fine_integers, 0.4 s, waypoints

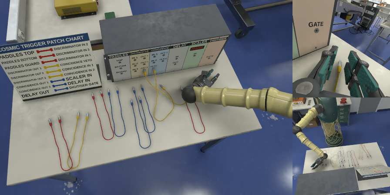R 770 -747 58, 5 -94 -34, -100 -5 0, 28. Camera 594 -68 989, 31 -31 -90, -67 -74 2
77017,-74689,5841,15069,-14306,10564,2752

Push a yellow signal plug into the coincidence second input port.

76411,-76343,3317,15069,-14296,10560,2765
